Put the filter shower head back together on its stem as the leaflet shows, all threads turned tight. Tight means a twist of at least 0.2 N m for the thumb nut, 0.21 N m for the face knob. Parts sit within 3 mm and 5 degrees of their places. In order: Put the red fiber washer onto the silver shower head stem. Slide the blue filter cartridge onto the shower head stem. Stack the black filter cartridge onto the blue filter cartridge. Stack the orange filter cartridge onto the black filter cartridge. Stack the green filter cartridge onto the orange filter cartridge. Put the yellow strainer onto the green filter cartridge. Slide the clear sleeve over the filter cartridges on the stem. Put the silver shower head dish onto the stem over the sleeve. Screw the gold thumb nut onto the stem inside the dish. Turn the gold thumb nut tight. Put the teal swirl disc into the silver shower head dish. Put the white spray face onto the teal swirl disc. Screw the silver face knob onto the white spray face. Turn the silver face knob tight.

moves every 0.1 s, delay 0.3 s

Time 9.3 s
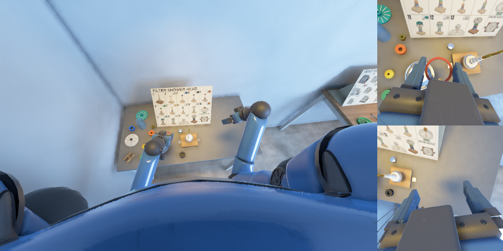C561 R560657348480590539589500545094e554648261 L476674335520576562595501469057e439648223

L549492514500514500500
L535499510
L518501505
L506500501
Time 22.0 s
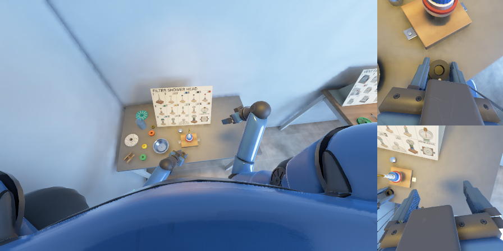C561 R560657348480590539589500545094e554648261 L490720315534579551583500445043e434646219

L501472502
L504457508
L507447515
L509443520
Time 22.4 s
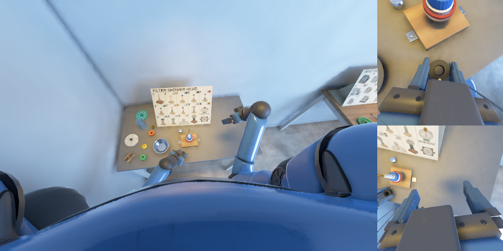C561 R560657348480590539589500545094e554648260 L490712315534579551583500444043e433646217

L510444523
L510444524
L510445524
L511451526
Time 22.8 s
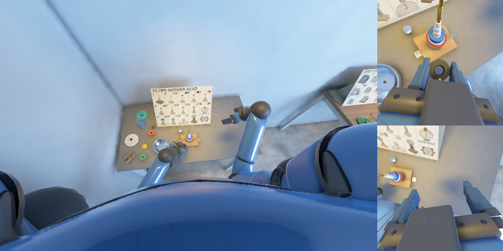C561 R560657348480590539589500545094e554648261 L493690323534579551583500445043e436647223

L513462528
L513480529
L512495527
L507500517
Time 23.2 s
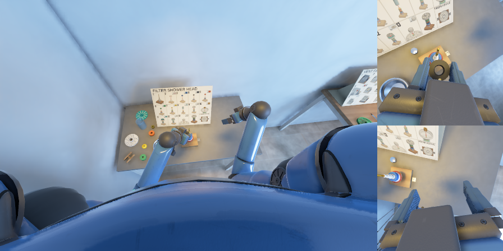C561 R560657348480590539589500545094e554648261 L498669335534579551583500445043e444649237

L502500505
hold
hold
hold
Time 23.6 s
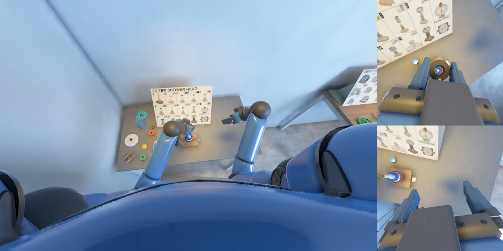C561 R560657348480590539589500545094e554648260 L501668342534579551583500445043e448649245

L500513500
L500527500
L500536500
L499541499
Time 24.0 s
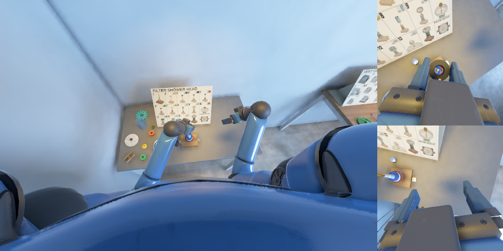C561 R560657348480590539589500545094e554648261 L501672342534579551583500445043e447649244

L499542499
L500540499
L500532499
L500522499
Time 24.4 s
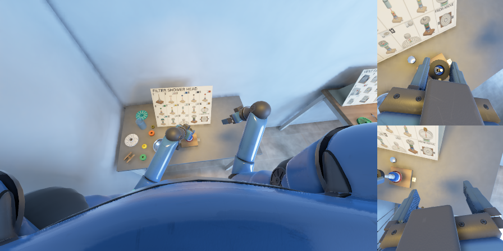C561 R560657348480590539589500545094e554648261 L501687342534579551583500444043e446649241

L500515500
L500511500500500501511
L500506500
L500501500500500500500
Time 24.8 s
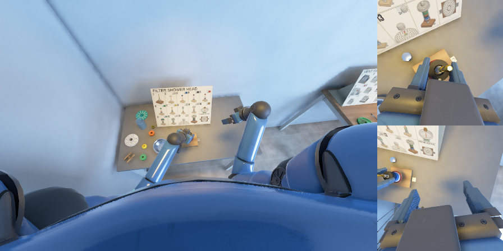C561 R560657348480590539589500545094e554648260 L501699342534579551583500445043e445649240

hold
hold
hold
L493495489
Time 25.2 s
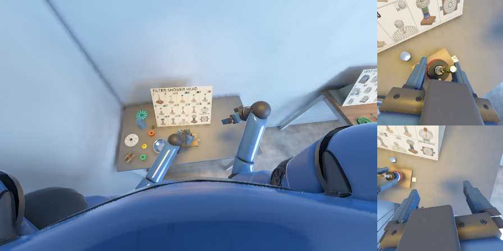C561 R560657348480590539589500545094e554648261 L501700342534579551583500445054e446649241

L483491480500499500511
L470491482500496500500
L457495490499493500500
L448503504498488500500
L443510518498484501500
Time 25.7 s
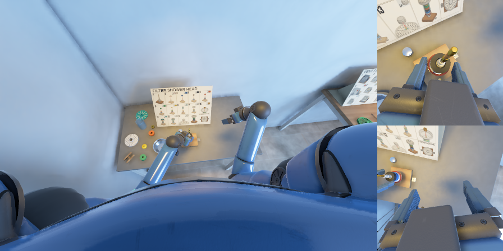C561 R560657348480590539589500545094e554648260 L496698336533579551584500446054e442649232

L442513524497482501500
L441513525497481501500
L441513524497481501500
L440513524497481502500
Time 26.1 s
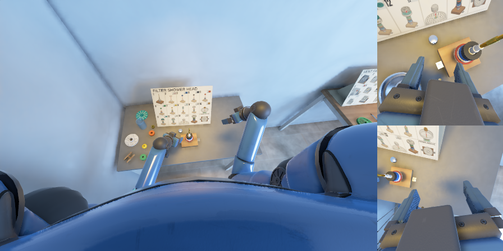C561 R560657348480590539589500545094e554648261 L473700340523581555593499463065e443649231

L440513523498481502500
L442512522498482501500
L452509519498485501500
L465507514498489501500
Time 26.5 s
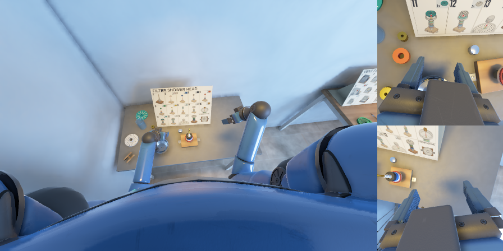C561 R560657348480590539589500545094e554648261 L444706351504583555600499494065e444649240

L481504507499493501500
hold
L500499500
hold
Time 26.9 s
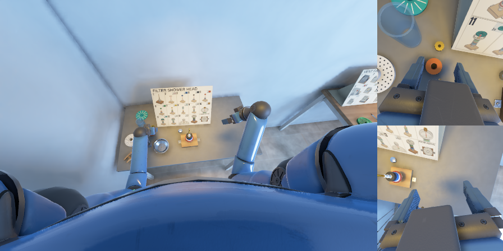C561 R560657348480590539589500545094e554648260 L429710357495585553600500510065e443648248

hold
hold
L500512501
L500524501
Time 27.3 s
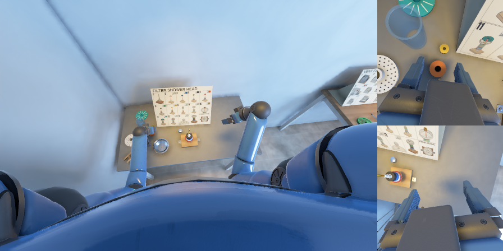C561 R560657348480590539589500545094e554648261 L428709357494585553599500511065e442648248

L500526500500501500500
L500521500500501500469
L500512499
hold
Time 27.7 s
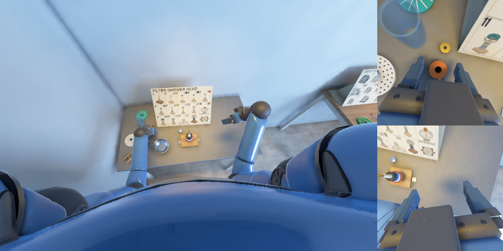C561 R560657348480590539589500545094e554648261 L428718358494585553599500511065e442648250

hold
hold
L500500500
hold
